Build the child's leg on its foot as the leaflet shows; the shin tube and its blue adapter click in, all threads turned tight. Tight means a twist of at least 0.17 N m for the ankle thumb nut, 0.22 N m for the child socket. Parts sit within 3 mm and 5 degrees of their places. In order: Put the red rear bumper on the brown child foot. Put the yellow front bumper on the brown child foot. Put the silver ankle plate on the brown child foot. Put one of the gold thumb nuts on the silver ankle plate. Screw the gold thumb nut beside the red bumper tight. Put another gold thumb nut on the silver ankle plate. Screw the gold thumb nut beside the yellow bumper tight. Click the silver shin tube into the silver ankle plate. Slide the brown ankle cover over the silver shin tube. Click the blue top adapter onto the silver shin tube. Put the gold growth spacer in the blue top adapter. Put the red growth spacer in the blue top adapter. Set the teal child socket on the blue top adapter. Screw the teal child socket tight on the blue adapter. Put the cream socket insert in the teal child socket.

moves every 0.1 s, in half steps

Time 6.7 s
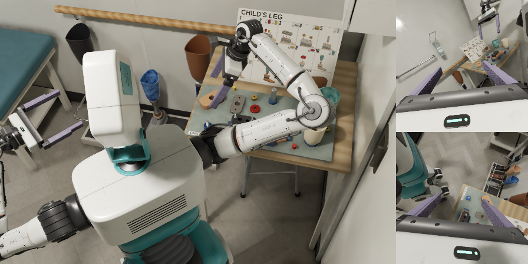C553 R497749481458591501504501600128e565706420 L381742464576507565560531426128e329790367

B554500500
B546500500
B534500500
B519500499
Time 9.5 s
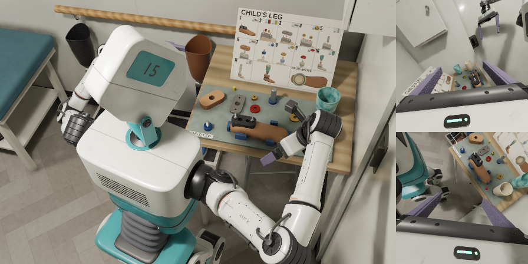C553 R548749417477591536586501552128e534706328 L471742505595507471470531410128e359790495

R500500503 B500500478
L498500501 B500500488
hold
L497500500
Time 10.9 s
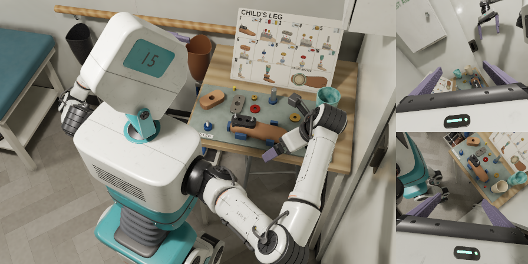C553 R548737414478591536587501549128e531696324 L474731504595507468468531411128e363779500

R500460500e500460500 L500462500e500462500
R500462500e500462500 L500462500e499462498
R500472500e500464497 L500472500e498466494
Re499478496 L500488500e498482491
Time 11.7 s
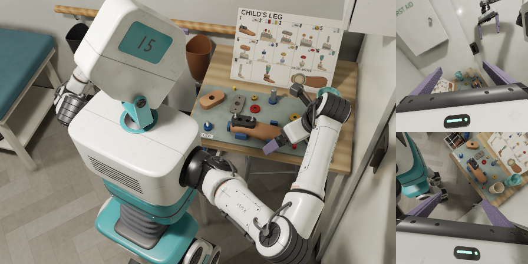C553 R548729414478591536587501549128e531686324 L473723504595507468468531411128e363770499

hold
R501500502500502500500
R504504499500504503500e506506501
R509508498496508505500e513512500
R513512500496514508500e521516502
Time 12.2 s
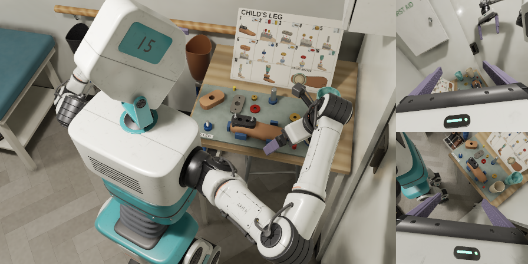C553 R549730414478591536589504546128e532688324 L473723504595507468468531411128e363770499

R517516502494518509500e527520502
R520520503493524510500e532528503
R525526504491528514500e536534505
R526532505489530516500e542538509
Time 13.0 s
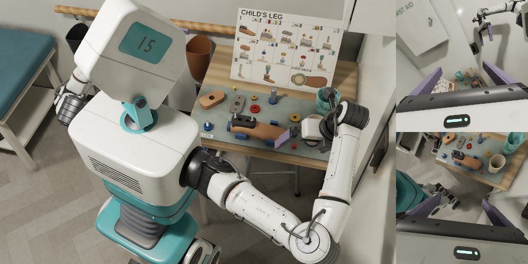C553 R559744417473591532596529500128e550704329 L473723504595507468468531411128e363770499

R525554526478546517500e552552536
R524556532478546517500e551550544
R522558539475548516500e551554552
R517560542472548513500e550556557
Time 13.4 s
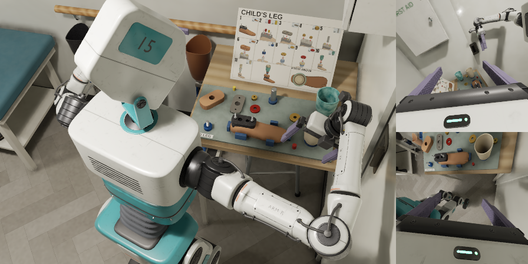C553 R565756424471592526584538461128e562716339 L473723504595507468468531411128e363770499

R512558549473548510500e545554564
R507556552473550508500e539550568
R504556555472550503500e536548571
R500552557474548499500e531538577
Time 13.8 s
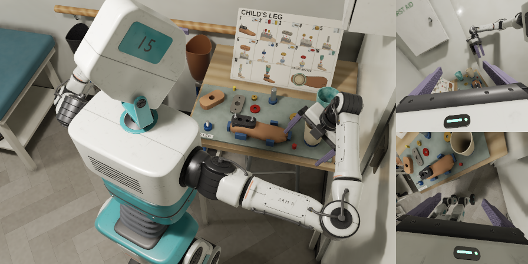C553 R566767434472594518563532430128e571727354 L474723504595507468468531411128e363770499

R496546558476546498500
R493542560478546494500
R489538558480544493500
R488532557483542490500
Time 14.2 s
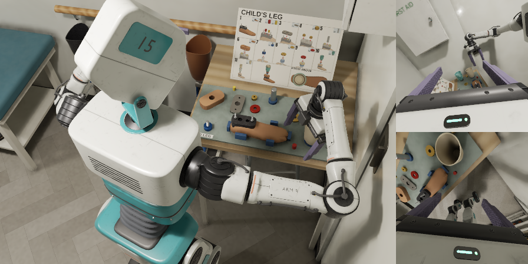C553 R565779449480598507531514406128e575735372 L474723504595507468468531411128e363770499

R488528554486540488500
R486522551489536488500
R485518546492534489500
R487516542493530488500
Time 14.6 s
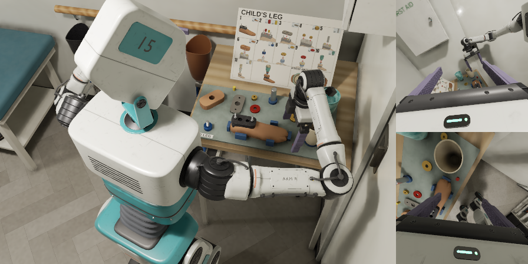C553 R562784460490599502504502400128e575739387 L474723504595507468468531411128e363770499

R488512537496526488500
R488508531497522490500
R492504526498516491500
R493504520500512493500
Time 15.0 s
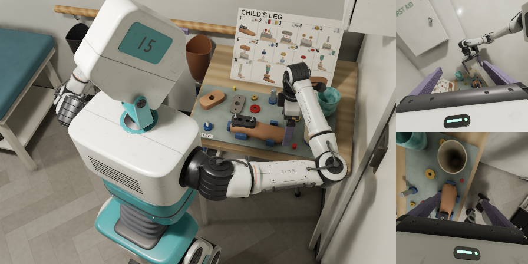C553 R559786467498600500487500401128e574740397 L473723504595507468468531411128e363770499

R494502512499508496500
R496500505
hold
hold
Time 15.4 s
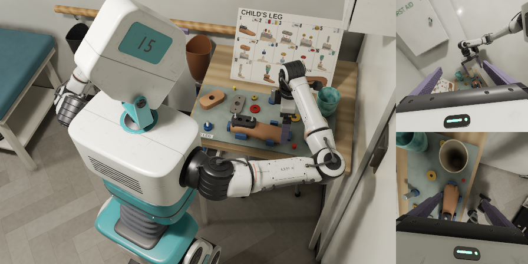C553 R559786469500600500483500401128e573740399 L473723504595507468468531411128e363770499

R524492495500500500460e506480485
R548488491500500500460e510466477
R557510490503502500460e507486472
R551544492
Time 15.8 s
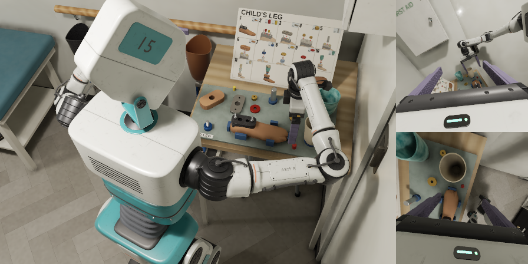C553 R565785468500600500483500401128e575737395 L473723504595507468468531411128e363770499

R532572496500500500460
R510584500499500498460
R500570500500500497460
R499550498502500499462
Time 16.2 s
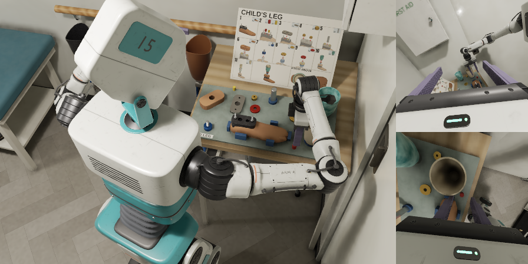C553 R571802467500600500483500401044e574742392 L474723504595507468468531411128e363770499

R500532500
R500520500
R500512500
R500508500
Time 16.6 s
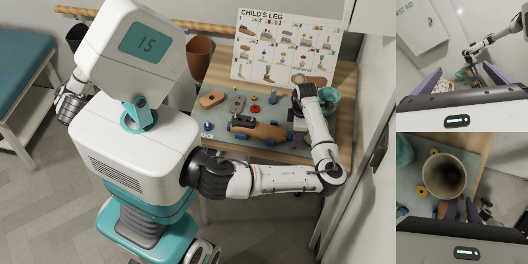C553 R571807467500600500483500402025e574744392 L474723504595507468468531411128e363770499

hold
hold
hold
R501516502
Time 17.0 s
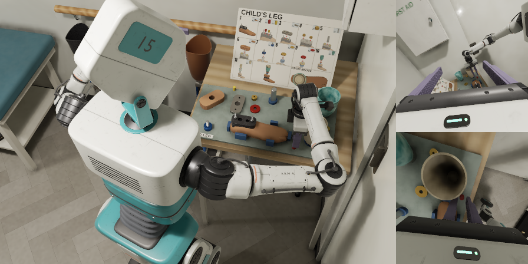C553 R571808467500600500483501402025e574744392 L473723504595507468468531411128e363770499

R503532500
R503532500
R501520502
R500510500
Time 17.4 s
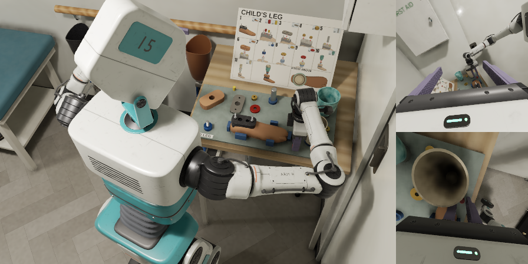C553 R571814467500600500483500402025e573746392 L474723504595507468468531411128e363770499

hold
hold
R500498500500500500487
hold
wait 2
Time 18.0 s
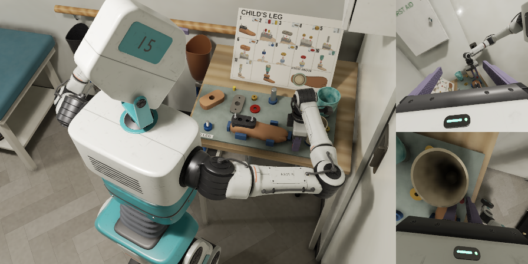C553 R571814467500600500483500402017e573746392 L473723504595507468468531411128e363770499

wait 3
R500500500500500500496
hold
hold
R500466500
R500430500
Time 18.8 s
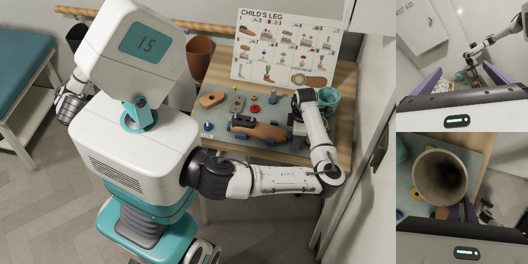C553 R571811467500600501483501401015e573745392 L474723504595507468468531411128e363770499

R500408500
R496400501
R477408510
R454424522498498501500e499474538
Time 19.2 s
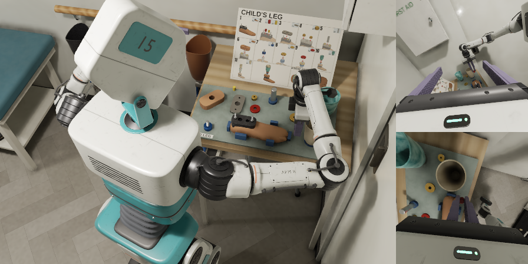C553 R571793468500600501482501402015e575739394 L474723504595507468468531411128e363770499

R428450534e496470548
R411470542500498500500e492466556
R405484544500498500500e487474560
R404490545e481484567
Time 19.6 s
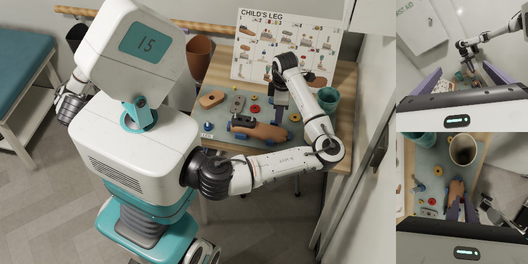C553 R551782476501600500484500401015e573732406 L473723504595507468468531411128e363770499

R403496548501496502500e474484572
R403502548e470482570
R405512544e466492568
R413526541501498502500
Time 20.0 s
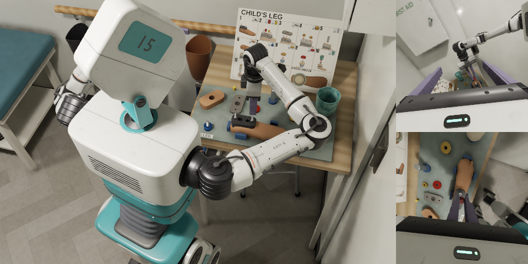C553 R530783486500600500486500401015e566729422 L473723504595507468468531411128e363770499

R445542526
R478554511
R497546502
R500528500
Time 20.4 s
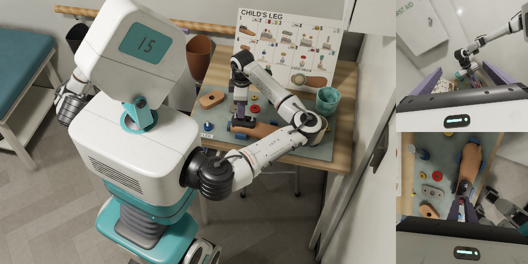C553 R522793490500600500487500401015e562734427 L474723504595507468468531411128e363770499

R500516500
R500510500
hold
hold
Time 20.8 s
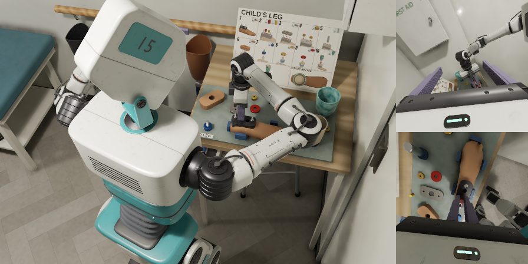C553 R522795490500600501487501401015e563735427 L473723504595507468468531411128e363770499

hold
R500502500
R500504500
R502506499
R500510500
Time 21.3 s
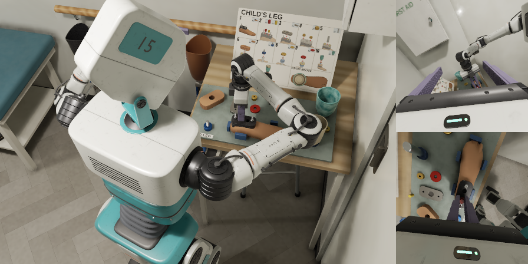C553 R522796490500600501487501401015e563735426 L473723504595507468468531411128e363770499

R500512500
R500510500
R500510500
R500510500
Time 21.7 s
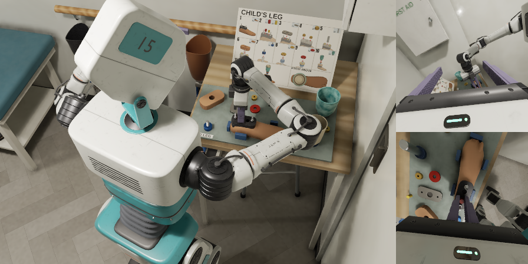C553 R522799490500600501487501401015e562737426 L473723504595507468468531411128e363770499

R500508500
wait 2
R500504500500500500511
R500502500
hold
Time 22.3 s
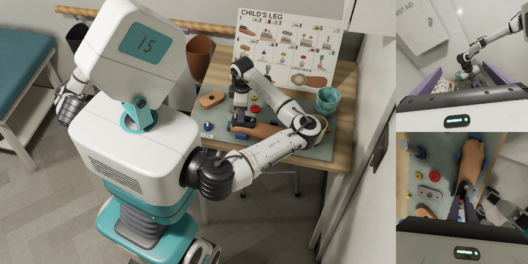C553 R522799490500600501487501401015e562737426 L473723504595507468468531411128e363770499

hold
hold
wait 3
R506474501499496496500 L520506517496490505460
R514446502501490492500 L544516535491480512460
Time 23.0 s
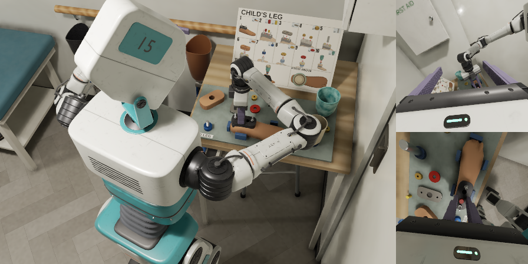C553 R523797490501600500488501401026e562736427 L475723506595508471470529409128e363769499

R535434506505484484500 L556542545489474516460
R557438510506478478500 L561568552490470517500
R570444513506476475500 L561582552489468518500
R575452513506476475500 L558588551488466517460
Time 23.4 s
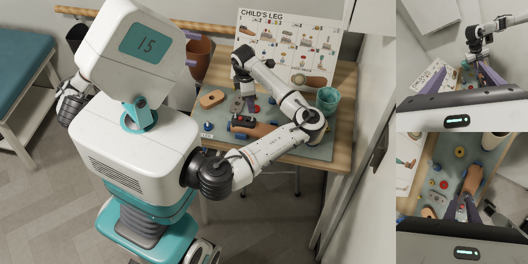C553 R534783492516599506504506400026e564727426 L488736516598519490486519403089e365767502

R580458513508476474500 L556590551488466517460
R581462514508476474500 L554592549489468518460e543522500
R582464516506476475500 L553592548487468520473e556530498
R585466516506476475500 L551594544487468520500
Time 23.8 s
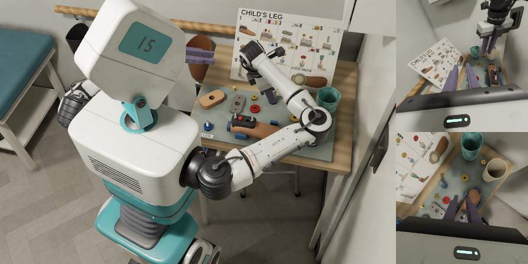C553 R551775495532593516524508403026e567722420 L500756527594532511508509401023e374772502

R585470516506474475500 L548596544489468518500
R583470517508474474500 L546596545489466518500
R583474517509476476500 L544598542487466520500
R585480516508476477500 L543598540487468520500
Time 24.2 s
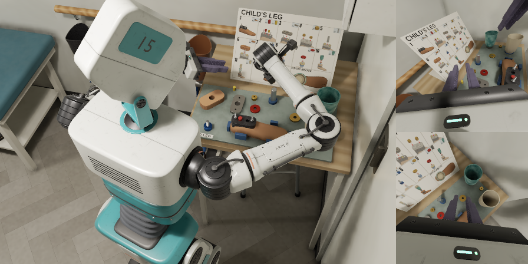C553 R570768499545585528543507410026e571720412 L511776537584546529531503405023e389779500

R586486518506476475500 L540600537489468518500
R580494517508476474500 L536600535489468518500
R565506513507480480500 L528588527489472516500
R547514510505486486500e508508471 L518570517491478512500
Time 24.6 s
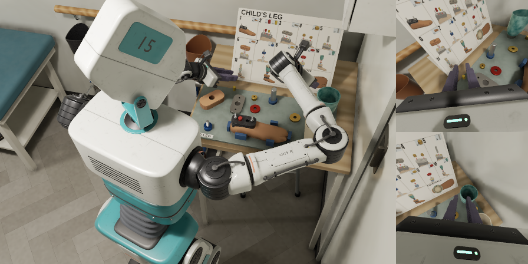C553 R587767503552575541559502419026e574722403 L519797544569559541551500414023e404783495

R526516505503490490500e504504485 L507548510496486508500
R510514503502494493500 L502532506496492505500
R502510503502496496500 L500518503
R501506502 L500508500500498500500
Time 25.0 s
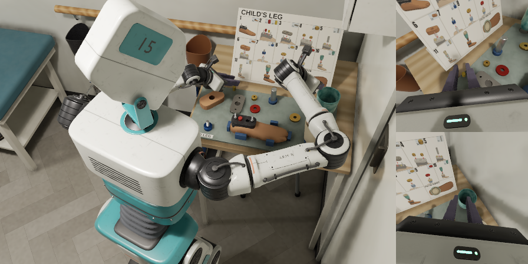C553 R591770504554571545564500423026e574723401 L520805546564563544557499418023e408784493

hold
L500502500
hold
hold
L502516499
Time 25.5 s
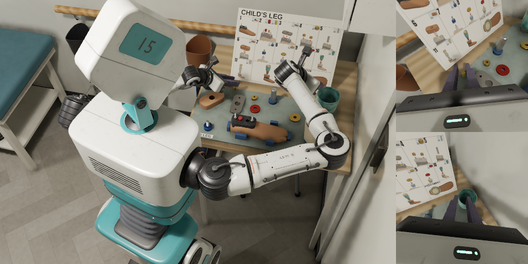C553 R591770504554571545564500423026e574723401 L520806546564563545558500418023e408784493

L500532497e494500495
L499532498e490498497
L498520501e493498500
hold
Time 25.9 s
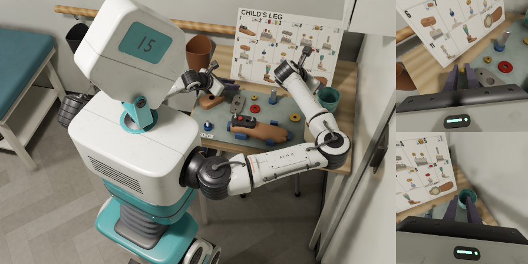C553 R591770504554571545564500423026e574722401 L520811545563563545558500418023e407784492

L500502500
hold
L502500499500500500486
hold
hold
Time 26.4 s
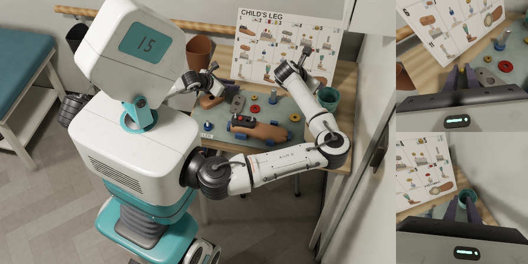C553 R591770504554571545564500423026e574723401 L520812545563563545558500418023e407784492

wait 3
L500500500500500500497
hold
hold
L504474482500510500500
L507448460500520500500
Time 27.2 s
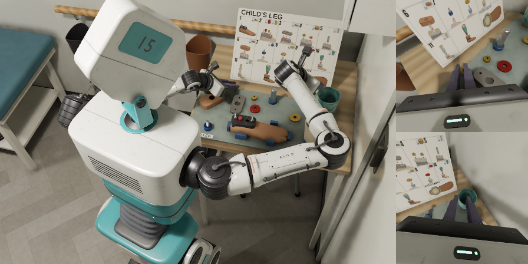C553 R591770504554571545564500423026e574723401 L520810544565563543555500417012e407784493

L512444436500528500500
L516450415500534500500
L519456403500536500500
L519462398500536500500
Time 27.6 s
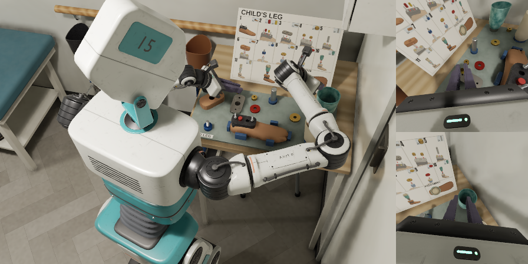C553 R591770504554571545564500423026e574723401 L524798526573563527534500406012e404781496

L517466397500538500500
L517468397498538501500
L518474394498536501500
L517480397500536500500
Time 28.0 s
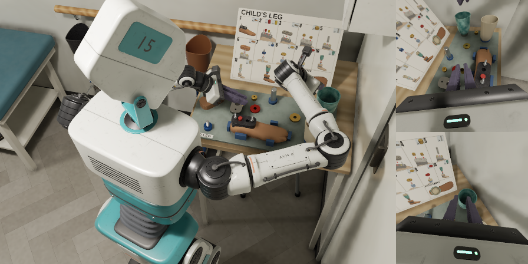C553 R591770504554571545564500423026e574723401 L527792506577563508510500401012e407779498

L514492412500530500500
L511502434500522500500
L506510461500516500500
L501514482498510501500
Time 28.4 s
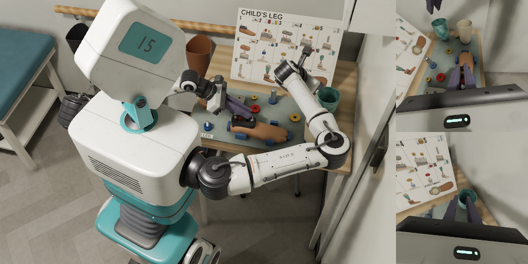C553 R591770504554571545564500423026e575723401 L530791488577563492489501401012e409779498

L501512494
L502508499
L500504500
hold
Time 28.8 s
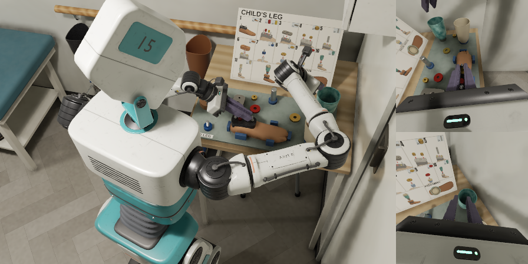C553 R591770504554571545564500423026e575723401 L530793487577563490487500401012e409779497

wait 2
L501502502
L500506503
L500508503
L500510500
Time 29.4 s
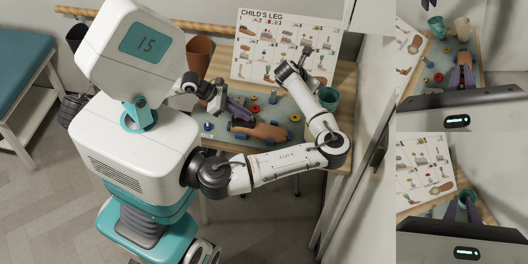C553 R591770504554571545564500423026e574723401 L530794488577563490487500401012e409780497

L500510500
L500510500
L500512500
L500512500
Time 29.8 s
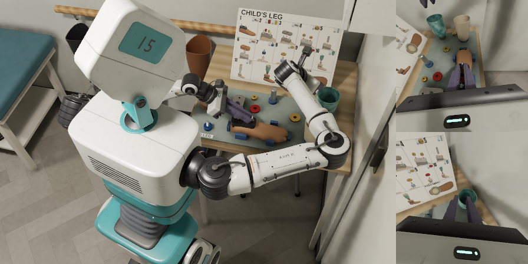C553 R591770504554571545564500423026e574723401 L530796488577563490487500401012e408780496

L500508500
hold
L500504500500500500500
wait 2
L500504500500500500511
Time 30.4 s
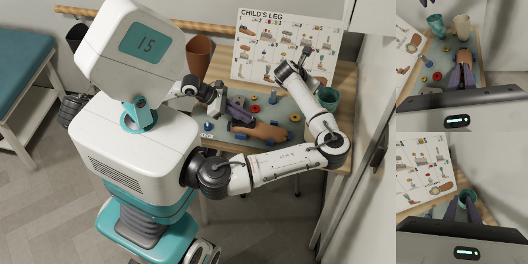C553 R591770504554571545564500423026e574723401 L530797488577563490487500401012e408781496

L500502500
hold
hold
hold
hold
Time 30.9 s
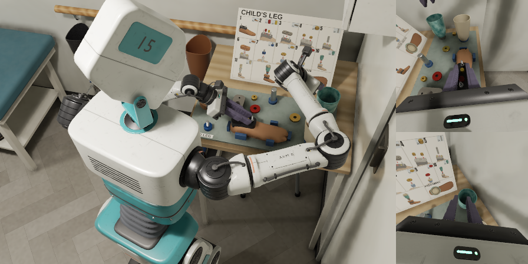C553 R591770504554571545564500423026e574723401 L530797488577563490487500401023e407781496

L501478502500494503500
L501458504498486504537
L500452510496476505500
L498460517496468508500
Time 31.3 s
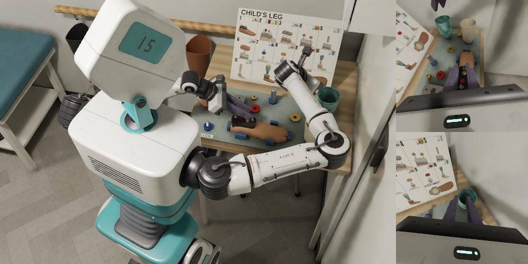C553 R591770504554571545564500423026e574723401 L530790489576565497497498400023e411779497

L496466528494466509500
L495476536494466509500
L492490543496464508500
L492502546496464508500
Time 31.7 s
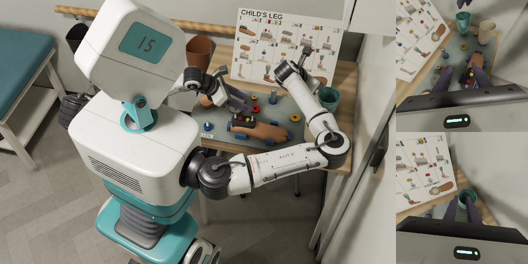C553 R591770504554571545564500423026e575723401 L528785498569570516528495404060e418777497

L492512546494466509500
L491518544494466509500e514482512
L490522543494464509500e509468526
L490524543496464508500e509462528
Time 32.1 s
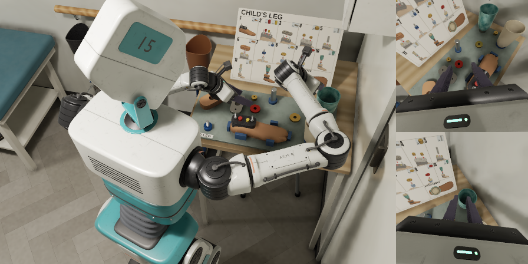C553 R591770504554571545564500423026e575723401 L527788506560575528550493413060e421773499

L490526540496464508500e511462524
L490528537494466509500e516462521
L491530534494466509500e519462518
L491532534494464509500e521462514
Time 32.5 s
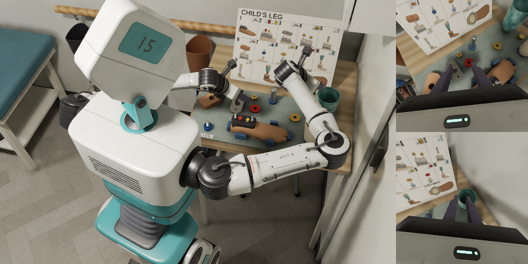C553 R591771504554571545564500423026e574723401 L524796516543580541574495433060e425765504

L490532533493464508500e524460512
L490532530493466508500e526462508
L489534526494466509500e530464503
L490534523494466509500e529466498
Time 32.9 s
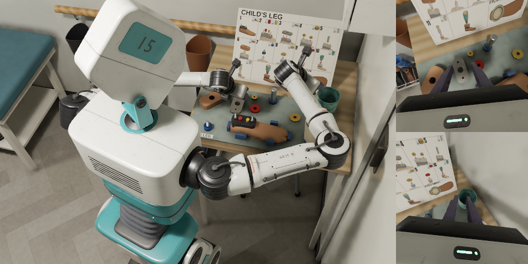C553 R591770504554571545564500423026e574723401 L522803522526585547589498455060e431756505

L493530518495472506500e531472494
L494524512496478505500e523486490
L496518505498486504500
L498512501498492501500
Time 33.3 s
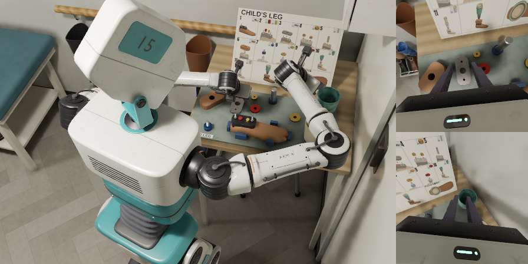C553 R591770504554571545564500423026e574722401 L521808524516587548595500469060e436753503

L500510500
L500508500
hold
hold
hold
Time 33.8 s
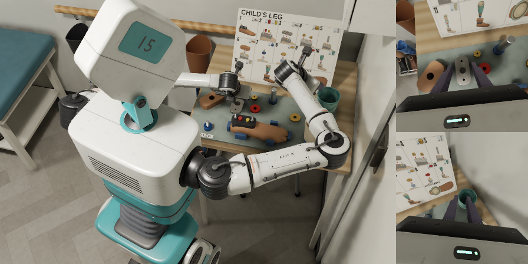C553 R591770504554571545564500423026e575722401 L521809524515587547595500470060e436753503

L500516500
L499532498
L500530497
L502518499
